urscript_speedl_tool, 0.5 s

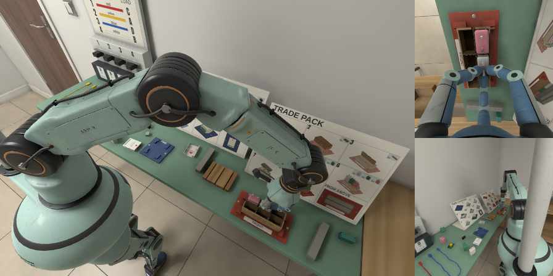R 224 624 280, -7 100 6, 89 4 45, 10, tips 0 -13 147, 12 7 147, -11 6 146. Base. Camera 1537, 2 73 68, 100 -2 0

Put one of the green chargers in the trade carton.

speedl(in_tool([0.001, 0.000, -0.012, 0.00, 0.00, 0.00]), a=5)
rq_move(233)
set_thumb([0.000, 0.002, 0.000])
set_index([-0.002, -0.001, 0.000])
set_middle([0.000, 0.000, 0.000])
set_base([0.000, 0.000, 0.000])
